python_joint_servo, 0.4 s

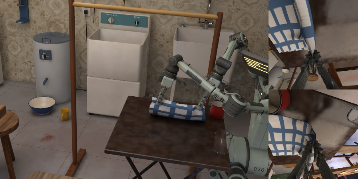R joints 141 -18 -107 70 -50 64 -97, 466 293 890, 34 23 -91, -1 97 24, 4. L joints 111 43 -85 68 94 -99 26, 675 302 893, 25 -6 -97, 0 100 -6, 4. Torso joints 134. Camera 584 1843 1664, 13 -90 -42, -98 -17 6
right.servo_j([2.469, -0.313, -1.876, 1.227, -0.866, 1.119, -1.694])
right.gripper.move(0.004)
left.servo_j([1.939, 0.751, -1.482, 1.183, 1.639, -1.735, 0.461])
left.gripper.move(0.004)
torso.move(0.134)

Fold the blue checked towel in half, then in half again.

right.servo_j([2.565, -0.258, -1.833, 1.239, -0.887, 1.111, -1.642])
right.gripper.move(0.005)
left.servo_j([2.009, 0.759, -1.424, 1.103, 1.706, -1.740, 0.443])
left.gripper.move(0.006)
torso.move(0.135)
